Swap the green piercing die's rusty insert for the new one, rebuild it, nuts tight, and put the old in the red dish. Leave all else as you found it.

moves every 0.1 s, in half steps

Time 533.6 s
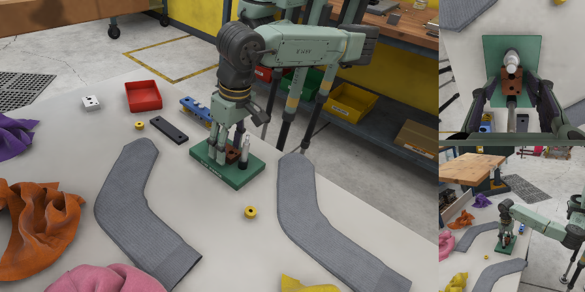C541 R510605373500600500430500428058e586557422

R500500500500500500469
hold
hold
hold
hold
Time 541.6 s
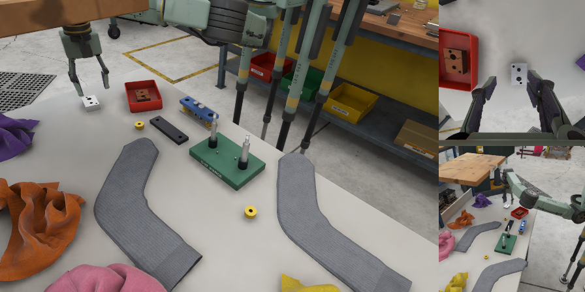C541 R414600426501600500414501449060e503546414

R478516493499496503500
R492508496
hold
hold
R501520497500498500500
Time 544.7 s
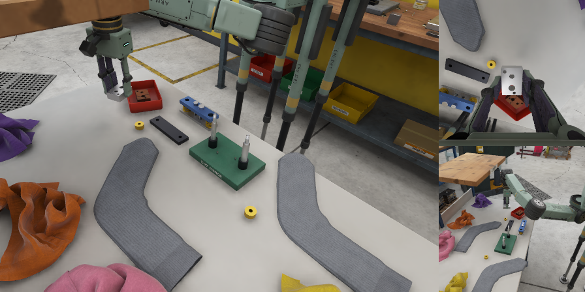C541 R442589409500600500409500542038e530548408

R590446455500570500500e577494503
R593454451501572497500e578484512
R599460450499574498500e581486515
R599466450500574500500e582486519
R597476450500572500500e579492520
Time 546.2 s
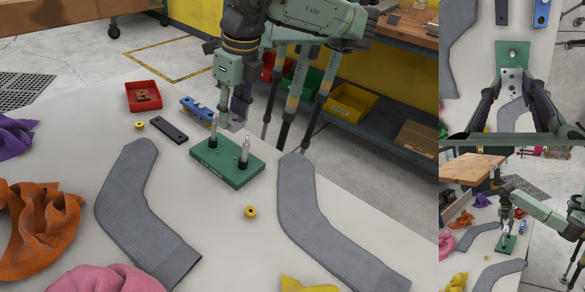C541 R511584373500600500569500572038e582549422

R500588500e517514507
R500570500e513504508
R501550502e510508505
R500524500e504508501
R498508501
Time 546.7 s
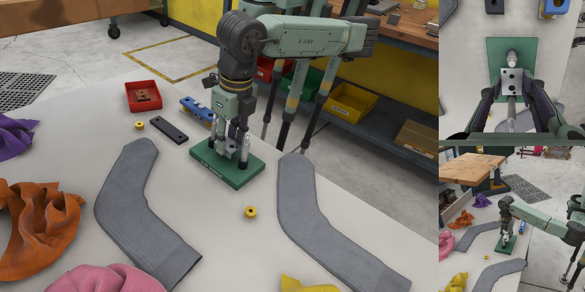C541 R511601373500600500570500572038e585553423

hold
hold
R502504499
R502510499
R502512499
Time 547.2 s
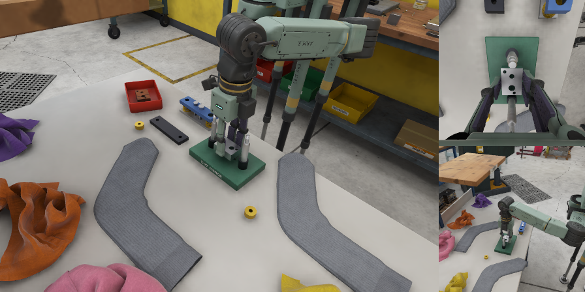C541 R511602373500600500570500572038e585553422

R500512500
R500512500
R500514500
R500516500
R500520500
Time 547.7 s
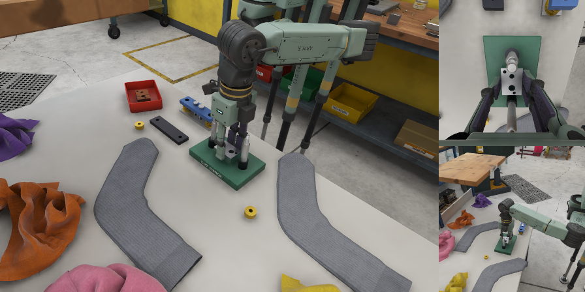C541 R511605373500600500570500572038e586555422

R500522500
R500524500
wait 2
R500520500
R500516500
R500512500
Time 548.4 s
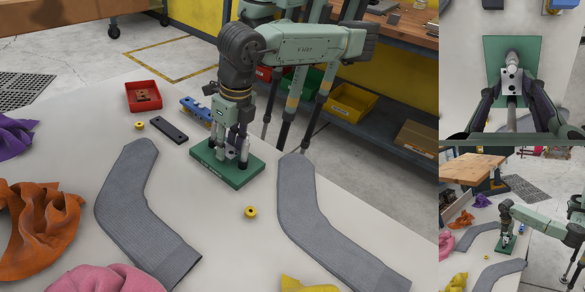C541 R511605373500600500570500572038e586555422

R500508500
R500504500
R500500500500500500512
hold
hold
hold
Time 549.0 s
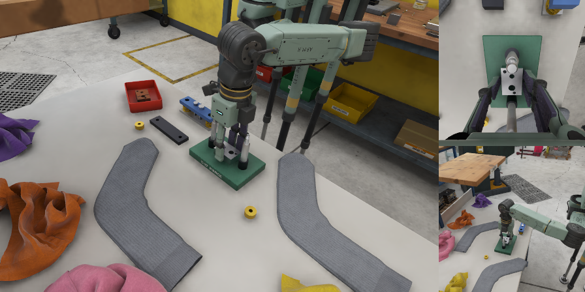C541 R511605373500600500569500572048e586555422

hold
hold
R500496500
R500478500
R500456500
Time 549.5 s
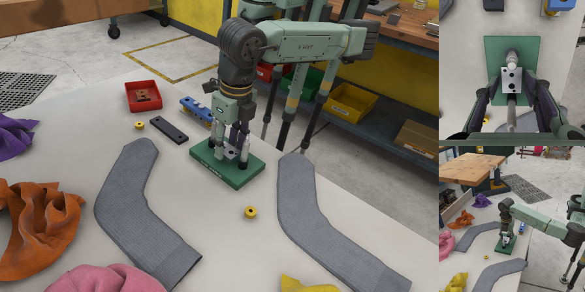C541 R511602373500600500570500572050e586554422

R500438500
R501430502
R497420505
R492414515502500499506
R477430546
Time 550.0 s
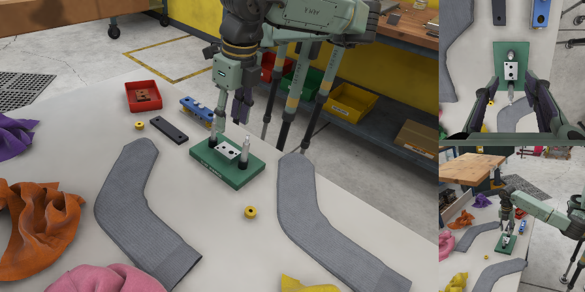C541 R510583375500600500569500572053e583545424

R462454576
R454480596
R452496603500500500500e501494504
R452518603e501508496
R454534600e496520487
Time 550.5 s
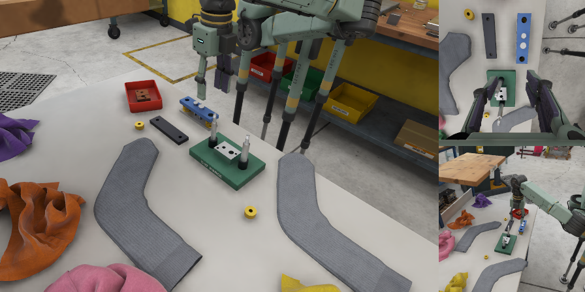C541 R498580400500600499570500572056e582541426

R457550591
R460560581
R471560563
R483552542
R493530517
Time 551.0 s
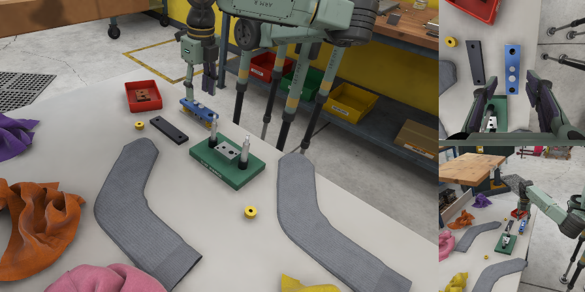C541 R491594416500600500569500572056e580544423

hold
hold
hold
R500516500500502500500
R500534500
R498548501
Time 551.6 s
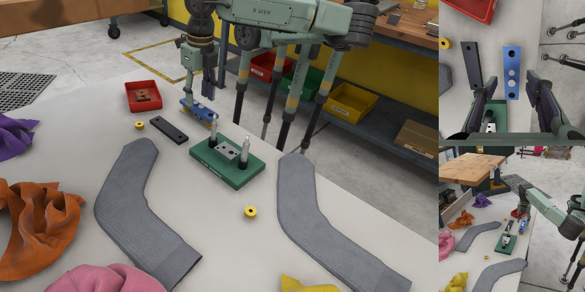C541 R491599416500600500570500571056e580547422

R498554501
R500554500
R500550500
R501538502
R500524500
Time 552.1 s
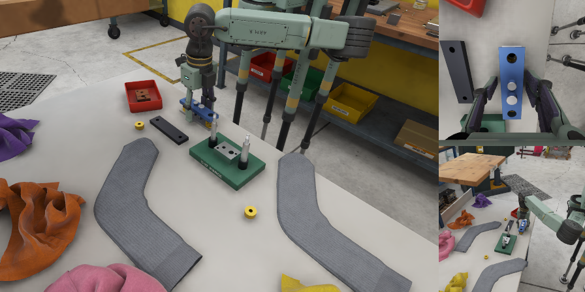C541 R491611416500600500570500571056e581552420

R500512500
R500504500
hold
R502500499500500500468
hold
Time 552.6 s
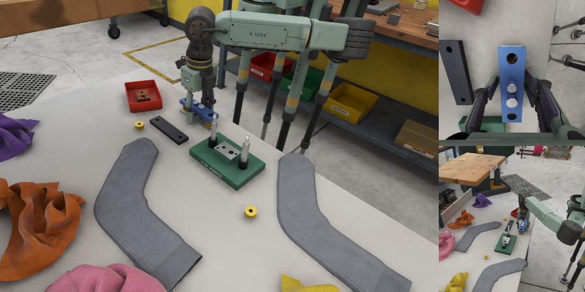C541 R491612416500600500570500571052e581553420

R500500500
hold
hold
hold
hold
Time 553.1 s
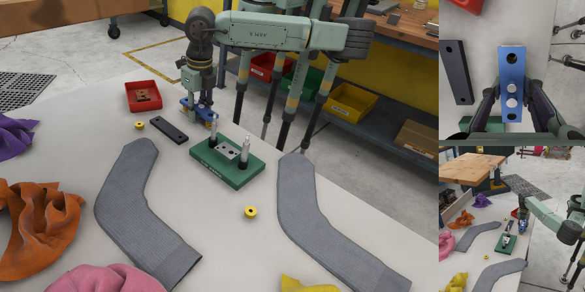C541 R491612416500600500570500571034e581553420

hold
hold
hold
R500476500
R501450497
R506416485
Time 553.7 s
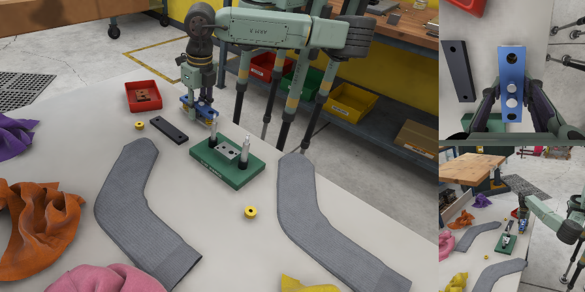C541 R491608416500600500570500571034e581551420

R512392473
R519388458
R526392445
R534410432
R538422419
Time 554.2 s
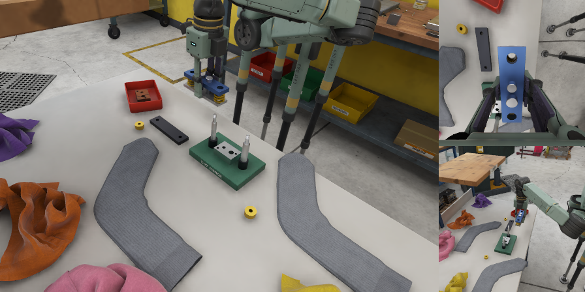C541 R496583404500600501570500571034e582544424

R543442407e499490504
R546464400e497496499
R548488397e498508494
R547508402e497516491
R536524425e499520490
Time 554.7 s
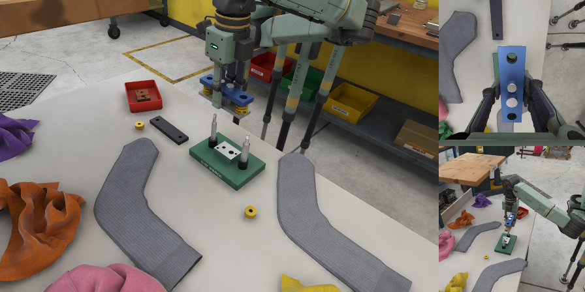C541 R508576380500600501570500571034e581545423

R523528450e502518493
R511516477e503510497
R504504492e502504499
Re501498502
R498494501
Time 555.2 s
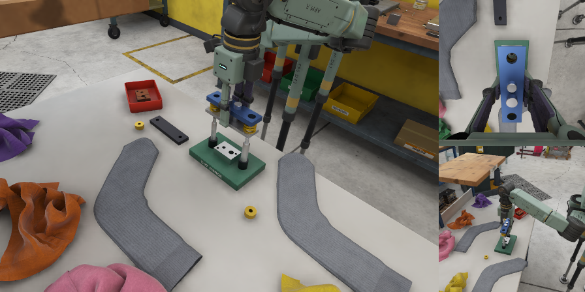C541 R511581373500600500570500571034e582548422

hold
hold
hold
R501504502500498500500
R500512500
R500518500
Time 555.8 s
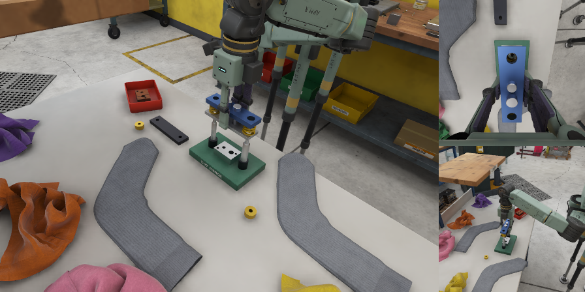C541 R511583373500600500569500572034e582548422

R501518502
R501524502
R500530500
R500532500
R499534503
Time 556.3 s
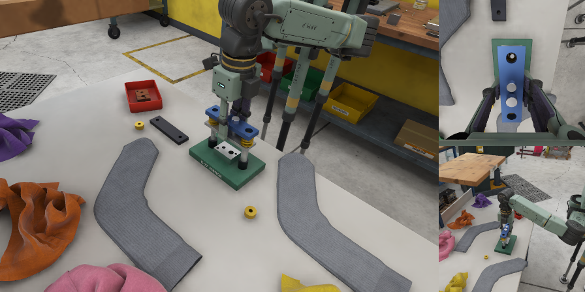C541 R511591373500600500570500572034e583552421

R501536502
R500534500
R498528501
R498520501
R499508503
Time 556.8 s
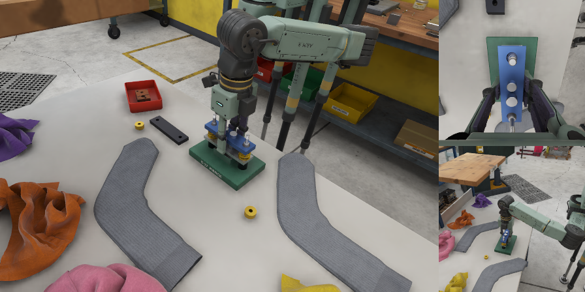C541 R511601373500600500570500572034e585557421

R501498502
hold
hold
R498496501
R498500501500500500512
hold
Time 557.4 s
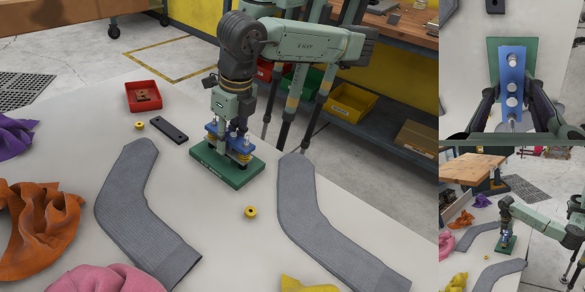C541 R511601373500600500570500572038e585557421

hold
hold
R502496499
R502478499
R500456500
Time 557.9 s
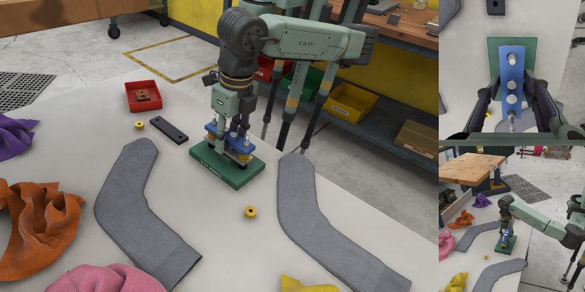C541 R511598373500600500569500572046e585557421

R500436500
R497428503
R483426512
R464430525500500500510
R438448542
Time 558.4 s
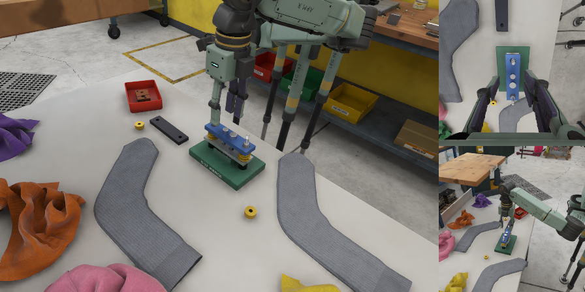C541 R506580376500600500570500572051e580547421

R417474555
R405504564
R409528561
R416554556
R424572551e463514477
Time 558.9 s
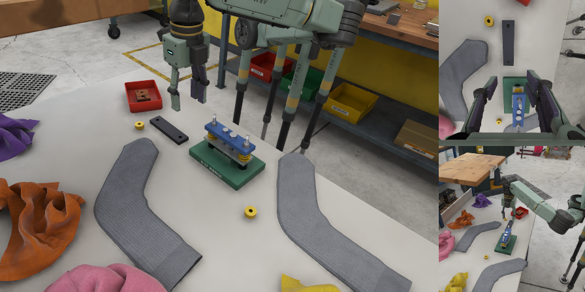C541 R483586392501600499569500572056e569544416

R433584546e464522476
R441584539501502502500e469528477
R457574529e475526481
R471558520
R488530508
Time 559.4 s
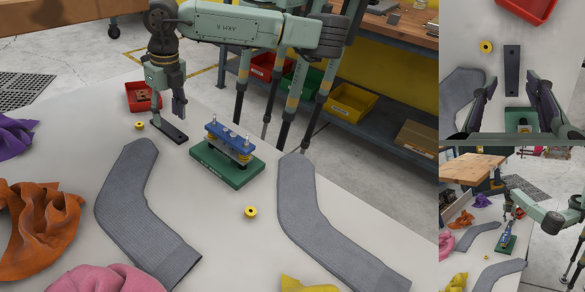C541 R472604400500600500570500571056e561550411

hold
R500500500
hold
R500504500
R502518499
R504534499
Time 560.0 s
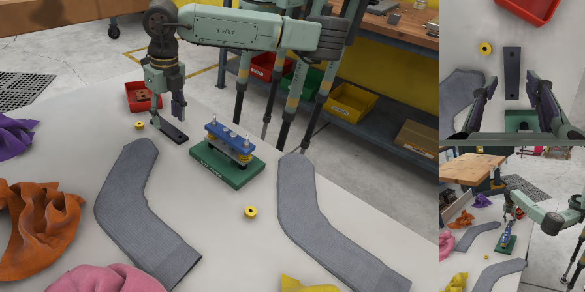C541 R472606400500600500570500571056e561551411

R502536499
R500528500
R500514500
hold
R500500500
R500500500500500500467
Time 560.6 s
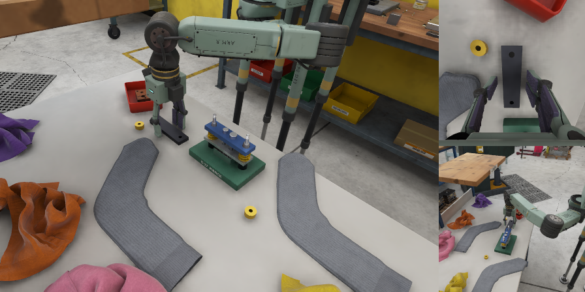C541 R472611400500600500570500571056e562554410

hold
hold
hold
hold
hold
hold
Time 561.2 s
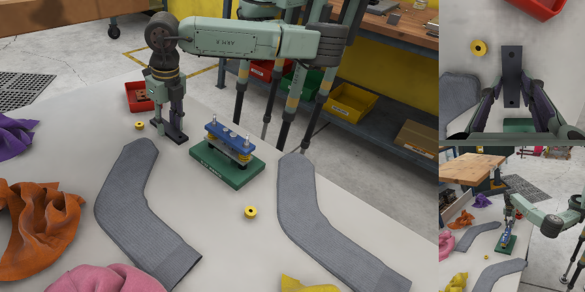C541 R472611400500600500570500571034e562554410

hold
hold
hold
hold
hold
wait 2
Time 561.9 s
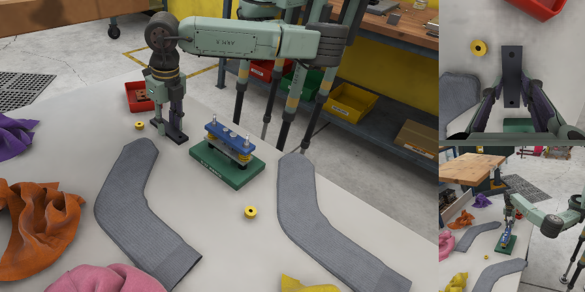C541 R472611400500600500570500571034e562554410

R500480500
R502456499
R505424496
R512404492
R522396484
